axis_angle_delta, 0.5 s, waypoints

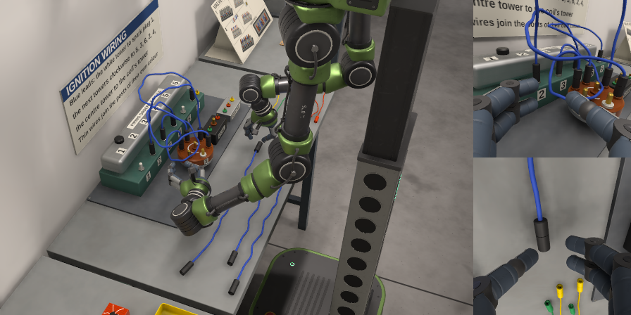R 325 -158 54, 23 -17 -96, 97 6 23, 29, tips 0 -23 146, 12 22 146, -12 22 146. L 464 162 139, 75 -66 -8, -67 -74 -4, 28, tips 0 23 145, 12 -23 147, -12 -22 147. Base. Camera -201 1328 1420, 28 -68 -68, -93 -38 0

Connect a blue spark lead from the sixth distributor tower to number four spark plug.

right position: 0.0 0.0 0.0; rotation: 0.80 0.59 0.07 0.3; gripper: 3.0; thumb: 0.0 -0.1 0.0; index: 0.0 0.1 0.0; middle: 0.0 0.1 0.0
left position: 5.9 -3.6 0.3; rotation: -0.84 -0.32 0.45 3.3; gripper: 2.7; thumb: 0.0 0.0 0.0; index: 0.0 0.1 0.0; middle: 0.0 0.0 -0.1
